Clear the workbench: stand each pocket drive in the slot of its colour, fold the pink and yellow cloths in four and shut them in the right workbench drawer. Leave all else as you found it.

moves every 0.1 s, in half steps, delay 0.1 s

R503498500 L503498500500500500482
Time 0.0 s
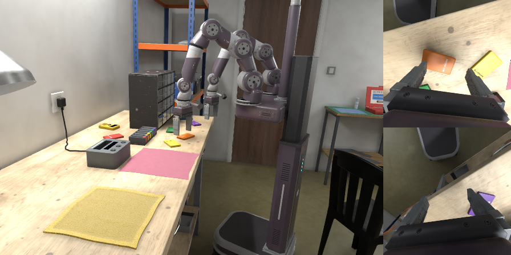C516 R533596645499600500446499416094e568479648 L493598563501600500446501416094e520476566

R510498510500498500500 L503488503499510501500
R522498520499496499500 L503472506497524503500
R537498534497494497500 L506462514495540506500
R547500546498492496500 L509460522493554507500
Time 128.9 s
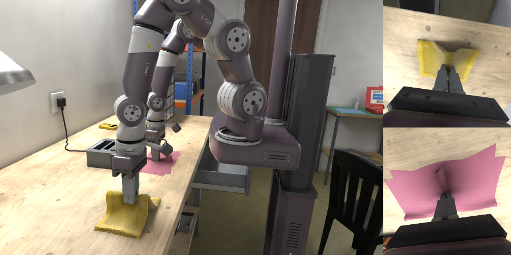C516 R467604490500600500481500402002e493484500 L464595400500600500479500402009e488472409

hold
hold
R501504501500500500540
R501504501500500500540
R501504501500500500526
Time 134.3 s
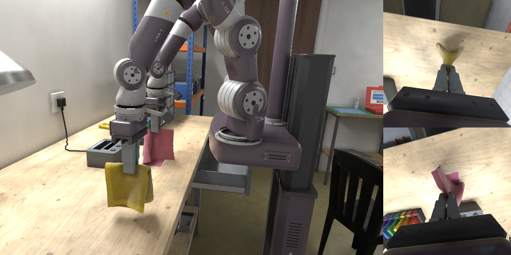C516 R467574490500600500481499402009e510465506 L464574400500600500479500402009e502460415

hold
hold
L503498503
hold
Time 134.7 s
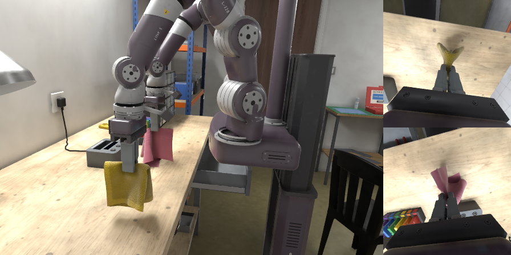C516 R467573490500600500481500402009e511465506 L464573400500600500479500402009e503460415

hold
hold
hold
hold
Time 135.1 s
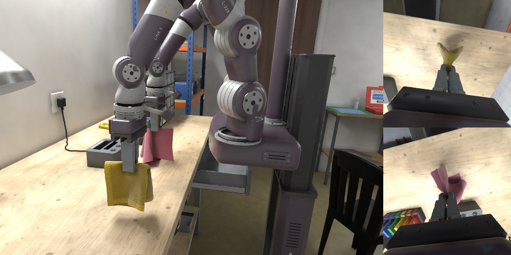C516 R467573490500600500481500402009e511465506 L464573400500600500479500402009e503460415

hold
hold
hold
hold
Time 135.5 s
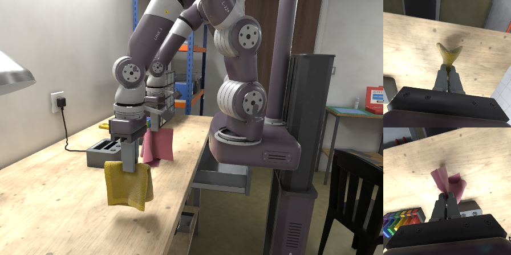C516 R467573490500600500481500402009e511465506 L464573400500600500479500402009e503460415

hold
hold
hold
hold
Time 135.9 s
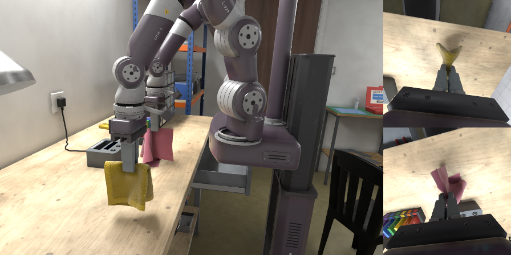C516 R467573490500600500481500402009e511465506 L464573400500600500479500402009e503460415

hold
hold
hold
hold
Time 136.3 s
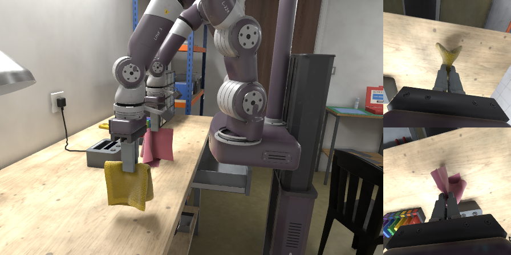C516 R467573490500600500481500402009e511465506 L464573400500600500479500402009e503460415

hold
R507478495
R514456488
R525436479
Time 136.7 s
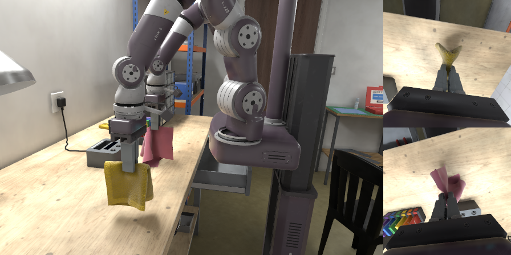C516 R468570489500600500481500402009e512464506 L464573400500600500479500402009e503460415

R534426469
R545426457
R552430447
R556440446
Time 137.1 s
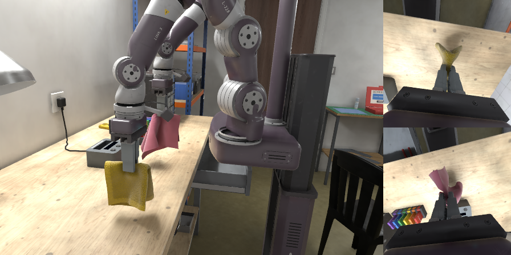C516 R476556481499600500481500402009e523458507 L464573400500600500479500402009e503460415

R556454448
R550470461
R537484475
R521494489
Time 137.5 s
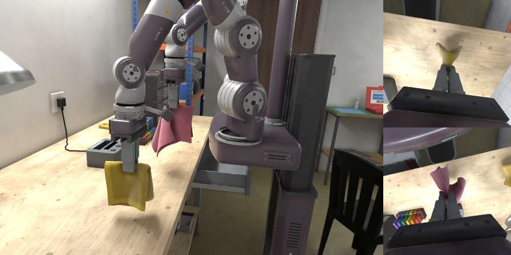C516 R486547471499600500481500402009e533455508 L464573400500600500479500402009e503460415

R507498498
R501498501500500500500
hold
hold
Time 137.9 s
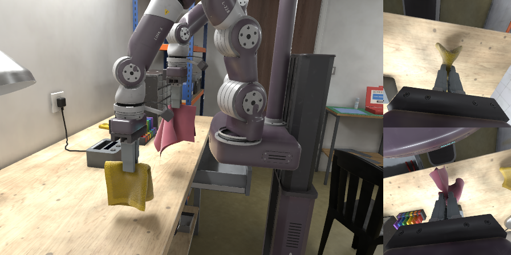C516 R488547470500600500481500402009e534455508 L464573400500600500479500402009e503460415

hold
hold
hold
hold
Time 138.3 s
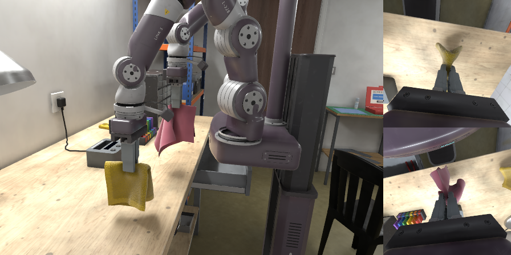C516 R488547470500600500481500402009e534455508 L464573400500600500479500402009e503460415

hold
hold
hold
hold
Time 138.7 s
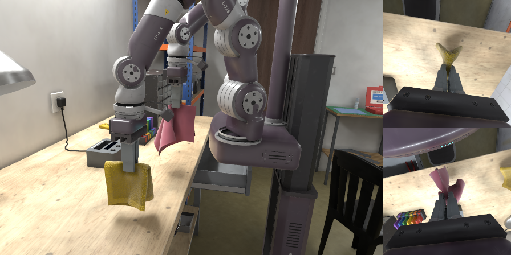C516 R488547470500600500481500402009e534455508 L464573400500600500479500402009e503460415

hold
hold
hold
hold
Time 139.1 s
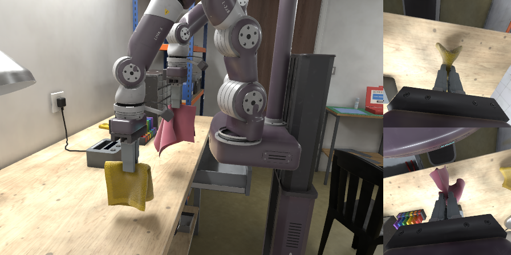C516 R488547470500600500481500402009e534455508 L464573400500600500479500402009e503460415

hold
R494530503
R486560503
R472572507
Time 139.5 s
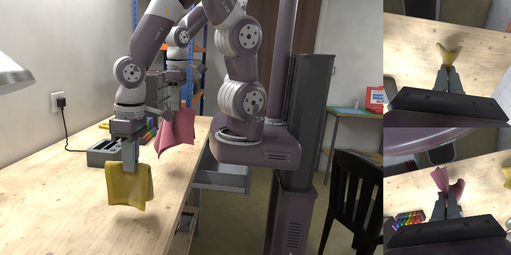C516 R487551470500600500481500402009e533455507 L464573400500600500479500402009e503460415

R458570510
R445568512
R437568512
R433566514
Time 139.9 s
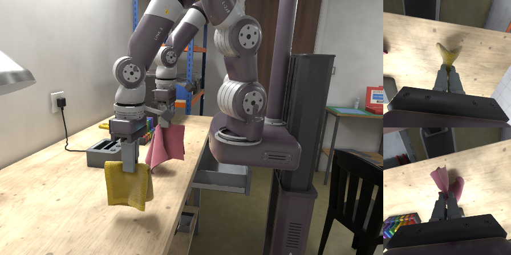C516 R477566472501600500481500402009e520461501 L464573400500600500479500402009e503460415

R434562515
R440554515
R451546512
R472526507
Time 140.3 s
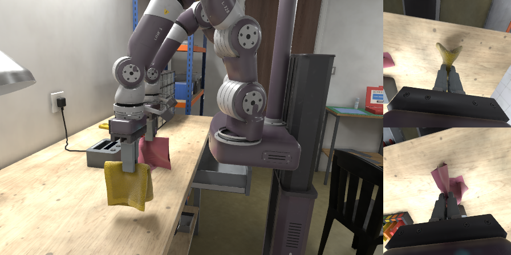C516 R463579474501600500481500402009e506470497 L464573400500600500479500402009e503460415

hold
hold
R503498503
hold
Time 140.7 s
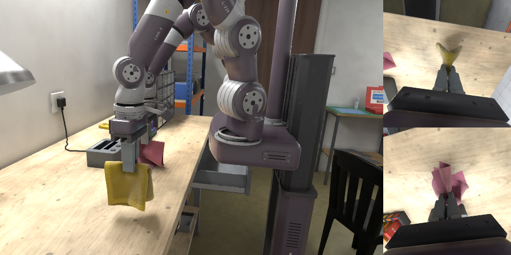C516 R461581475500600500481500402009e503473497 L464573400500600500479500402009e503460415

hold
hold
R499498501
hold
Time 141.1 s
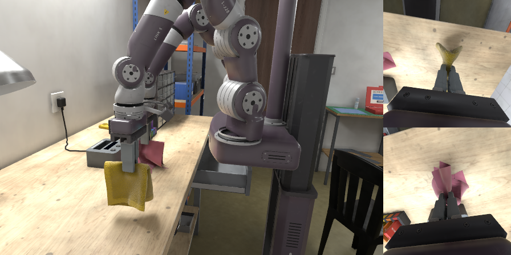C516 R460581475500600500481500402009e502473497 L464573400500600500479500402009e503460415

R501498501
hold
hold
hold
R514476491
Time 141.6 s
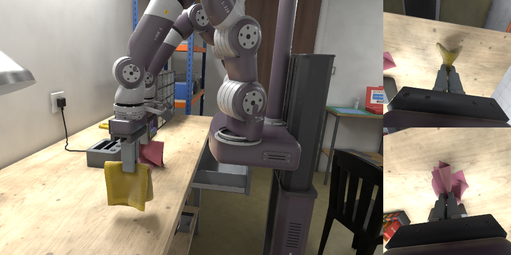C516 R460581475500600500481500402009e502474497 L464573400500600500479500402009e503460415

R525452476
R533430462
R536416446
R543412433
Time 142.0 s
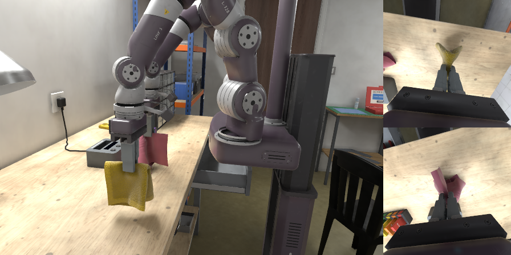C516 R465570468499600500481500402009e508469496 L464573400500600500479500402009e503460415

R548416427
R550430434
R548448446
R539468452
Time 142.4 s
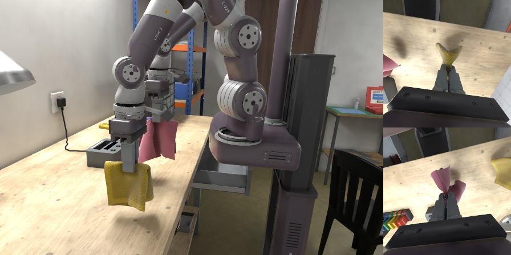C516 R475554454499600500481500402009e519463494 L464573399500600500479500402009e503460415

R530488456e506494479 Le501500501
R509508470
R490526488
R468538503499500501500
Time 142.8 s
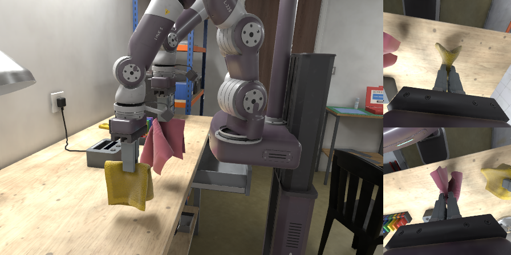C516 R479553446500600500481500402009e520462490 L464573400500600500479500402009e503460415

R449542510499500504500
R435546514500500506500
R426548516502500507500
R419548517500500508500
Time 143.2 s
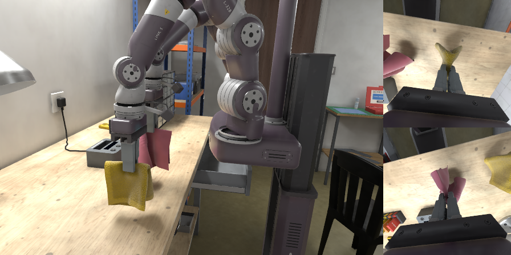C516 R467563447498600500481500402009e513468487 L464573400500600500479500402009e503460415

R416550517500500511500
R413550517500500511500
R412552519500500511500
R410554520502500513500
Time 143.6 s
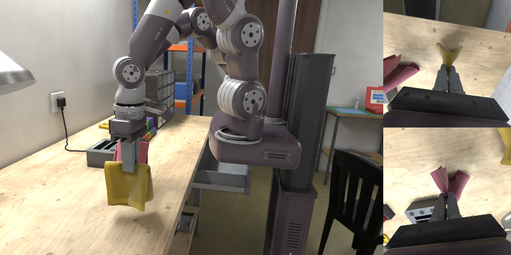C516 R448574450492600501481499402009e501478485 L464573400500600500479500402009e503460415

R410556520502500513500
R413554517502500513500
R416554517502500513500
R423554516502500513500
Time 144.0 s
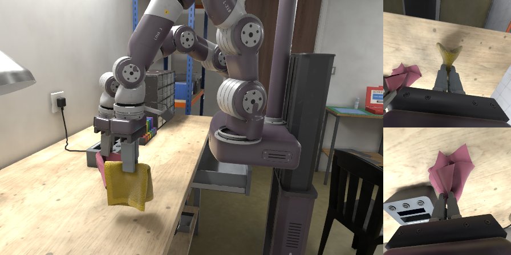C516 R429586454485599503481500402009e489492484 L464573400500600500479500402009e503460415

R431552515500500511500
R447544510499500510500
R462536508500500508500
R480520506
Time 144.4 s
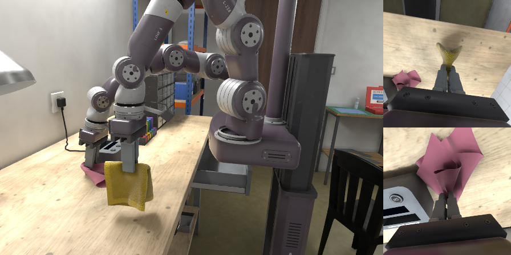C516 R416597456479598503481499402009e482507484 L464573400500600500479500402009e503460415

hold
hold
hold
hold
